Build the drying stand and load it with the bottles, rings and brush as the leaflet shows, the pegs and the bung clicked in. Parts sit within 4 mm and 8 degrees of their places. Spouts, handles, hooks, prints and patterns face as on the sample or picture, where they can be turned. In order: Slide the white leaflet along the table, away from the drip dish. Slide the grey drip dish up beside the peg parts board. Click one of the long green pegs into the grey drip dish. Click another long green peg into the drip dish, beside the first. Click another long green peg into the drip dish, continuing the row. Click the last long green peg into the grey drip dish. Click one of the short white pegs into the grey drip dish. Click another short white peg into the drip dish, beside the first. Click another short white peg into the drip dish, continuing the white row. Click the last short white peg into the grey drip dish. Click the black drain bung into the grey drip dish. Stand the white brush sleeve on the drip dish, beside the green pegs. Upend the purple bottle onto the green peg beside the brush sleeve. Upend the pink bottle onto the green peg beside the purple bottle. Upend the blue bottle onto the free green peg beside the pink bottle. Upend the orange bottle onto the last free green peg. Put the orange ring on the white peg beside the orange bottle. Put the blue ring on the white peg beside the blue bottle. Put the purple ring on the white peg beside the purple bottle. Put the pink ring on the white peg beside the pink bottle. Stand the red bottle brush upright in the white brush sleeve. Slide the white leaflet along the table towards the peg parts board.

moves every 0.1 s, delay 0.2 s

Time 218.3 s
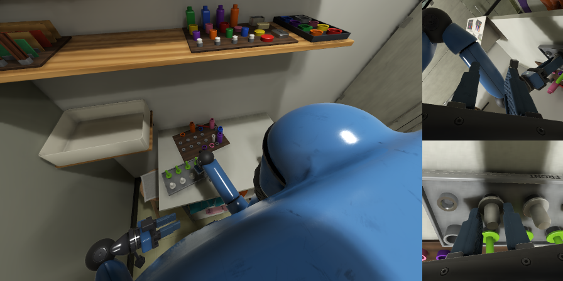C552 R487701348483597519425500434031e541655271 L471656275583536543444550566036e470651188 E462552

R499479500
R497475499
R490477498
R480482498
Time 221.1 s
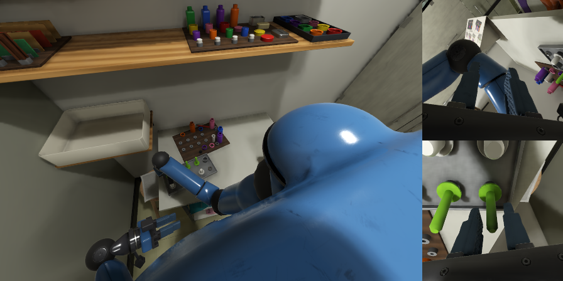C552 R437695342483596520425500434031e515651290 L471656275583536543444550566036e470651188 E462552

R500510500
R500502500
hold
R500499500499500500469
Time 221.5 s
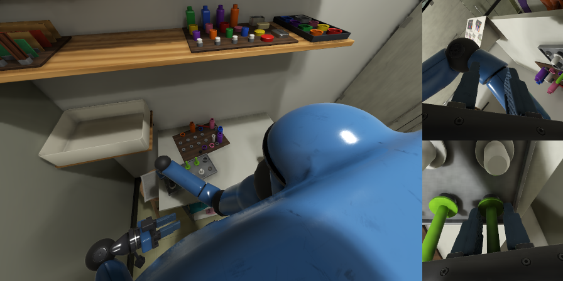C552 R437702342483596520425500434031e516652289 L471656275583536543444550566036e470651188 E462552

hold
hold
hold
hold
hold
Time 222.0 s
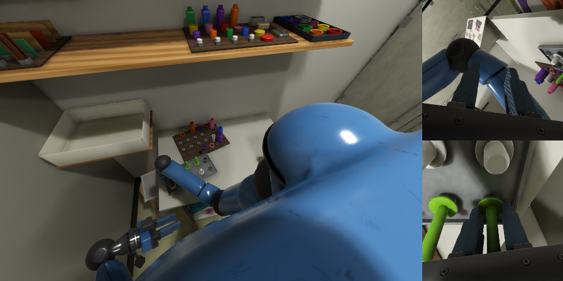C552 R437701342483597519425500434021e516652290 L471656275583536543444550566036e470651188 E462552

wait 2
R502506500500499499500
R503513499499499498500
R505519498
R506524498498500497500
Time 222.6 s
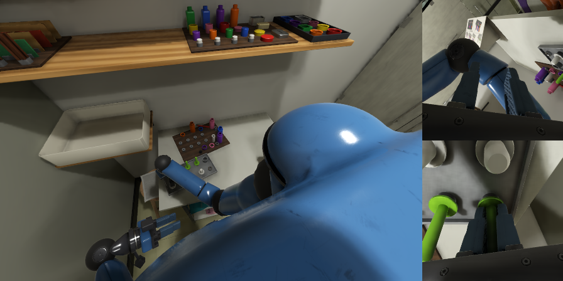C552 R437702342483597519426500433017e516652290 L471656275583536543444550566036e470651188 E462552

R505525498
R506527498498500496500
hold
R506527498
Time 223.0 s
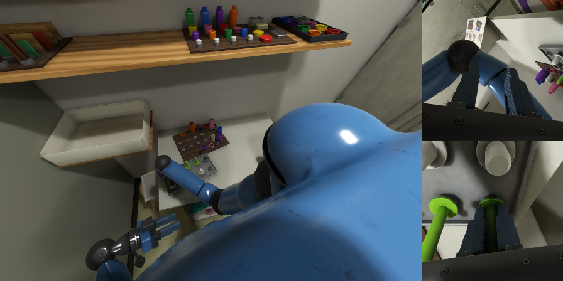C552 R436702343483597519426500433017e514652292 L470656275583536543444550566036e469651189 E462552

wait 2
R505521498499500497500
R503515499499500498500
R502509499500500499500
R501503499501500500500
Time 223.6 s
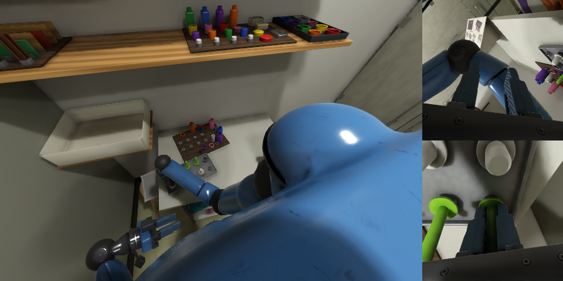C552 R437702343483597519426500433017e515651291 L470656275583536543444550566036e470651189 E462552

R500500500
R500498500
hold
hold
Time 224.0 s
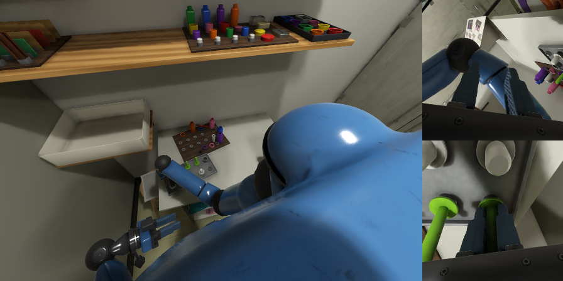C552 R438702342483597519426500433017e516652290 L471656275583536543444550566036e470651188 E462552

hold
hold
R500497500
hold
hold
R500497500501500501510
R500497500501500500509
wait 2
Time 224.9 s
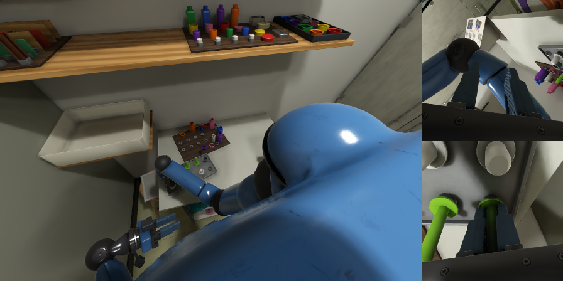C552 R438702342483597519426500433017e516652289 L471656274583536543444550566036e470651187 E462552

R501500499500500500500
hold
R500500500
R500491500
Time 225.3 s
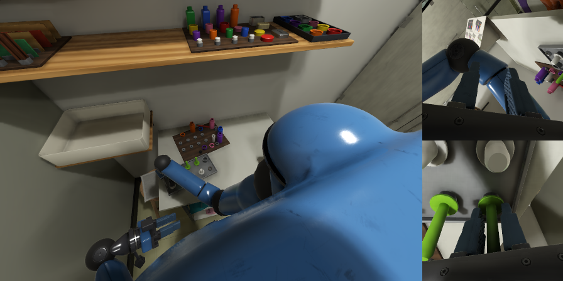C552 R437701342483597520426500433026e516652290 L471656275583536543444550566036e470651188 E462552

R500481499
R500474499
R500471500
R501470501
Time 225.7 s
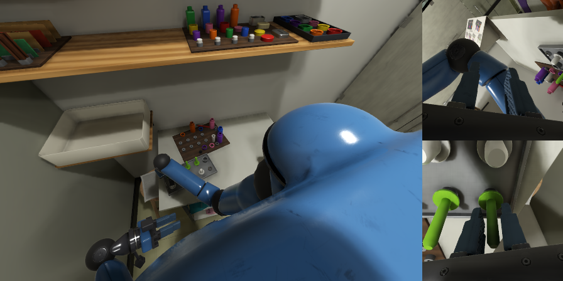C552 R437697342483597520426500433026e516652290 L471656275583536543444550566036e470651188 E462552

R502472501
R505479505
R511487511
R520494520
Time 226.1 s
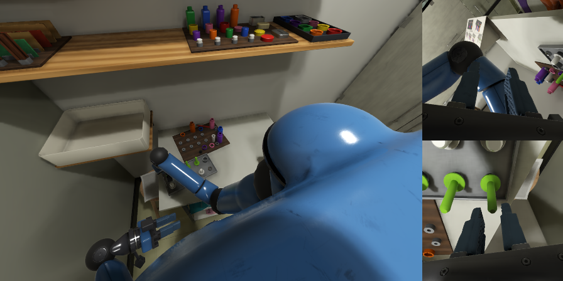C552 R438684342483597520426500433026e514651291 L471656275583536543444550566036e470651188 E462552

R528499528
R534501532
R536502534
R536502535
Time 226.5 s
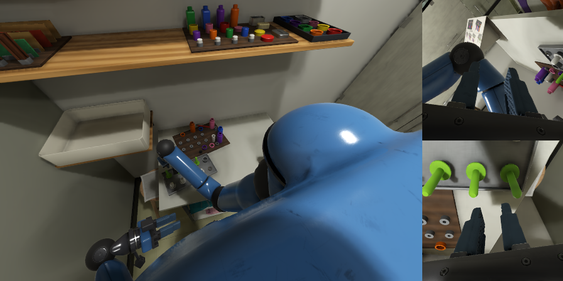C552 R446680350483597519426500433026e516651293 L471656275583536543444550566036e470651188 E462552

R536502535
R536502535
R536504535
R535507534
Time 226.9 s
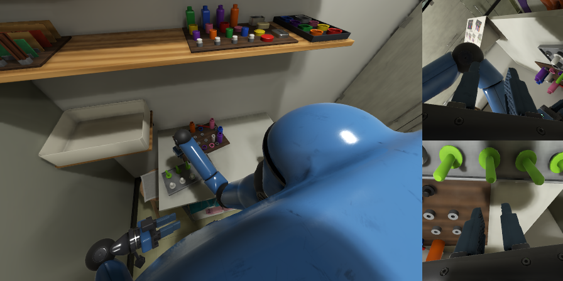C552 R462681366483597519426500433026e521651297 L471656275583536543444550566036e470651188 E462552

R533510532
R527516526
R519521518
R510520510
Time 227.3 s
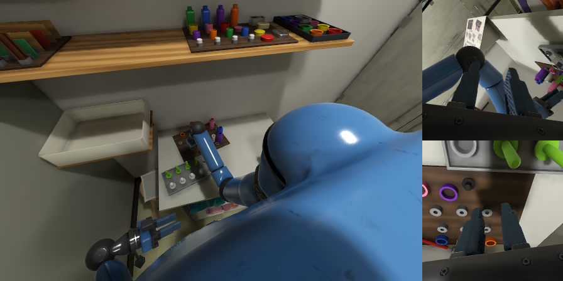C552 R478684381483597519426500433026e524651302 L471656275583536543444550566036e470651188 E462552

R504516504
R502509501
R501503499
hold
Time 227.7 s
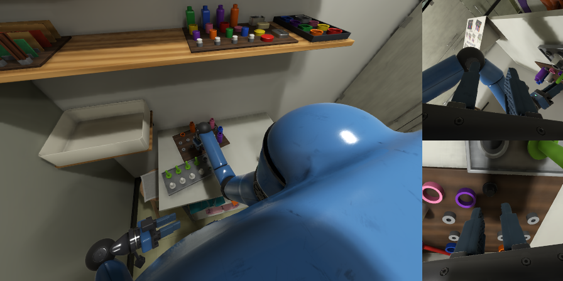C552 R483693387483597519426500433026e526650303 L471656275583536543444550566036e470651188 E462552

hold
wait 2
R499500500
R499501500
hold
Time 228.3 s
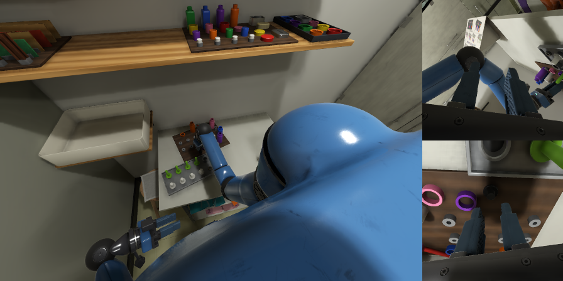C552 R484694386483597520426500433026e526651303 L471656275583536543444550566036e470651188 E462552

hold
hold
R501511500
R501521499
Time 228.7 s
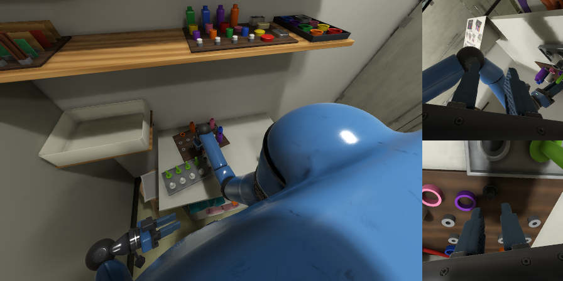C552 R483694386483597520426500433026e526651303 L471656275583536543444550566036e470651188 E462552

R501522499
R500517500
R500509500
hold
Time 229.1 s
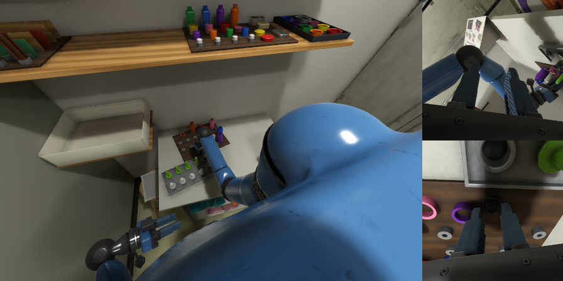C552 R484702386483597519426500433026e526651302 L471656275583536543444550566036e470651188 E462552

hold
R500500500500500501475
hold
hold
hold
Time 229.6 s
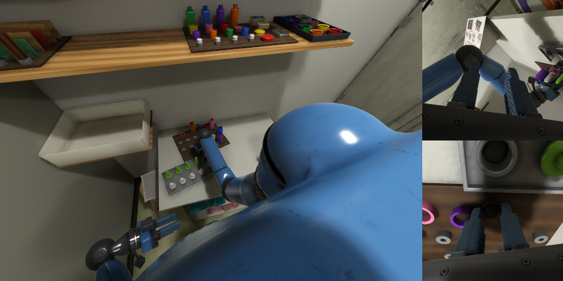C552 R484704386482597519426500433026e526651302 L471656275583536543444550566036e470651188 E462552

hold
hold
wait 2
R500490500
R501480499
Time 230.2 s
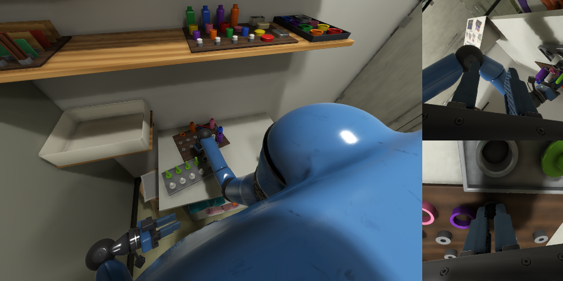C552 R484704386482596519426500433012e526651302 L471656275583536543444550566036e470651188 E462552

R503475494
R506475488
R510481480
R515489472
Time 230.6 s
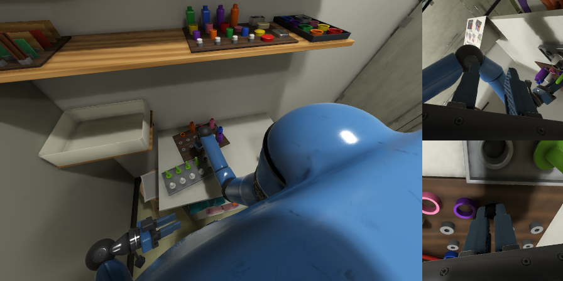C552 R484697385482596520426500433012e527651301 L471656275583536543444550566036e470651188 E462552

R519497464
R521502460
R520504461
R518505465
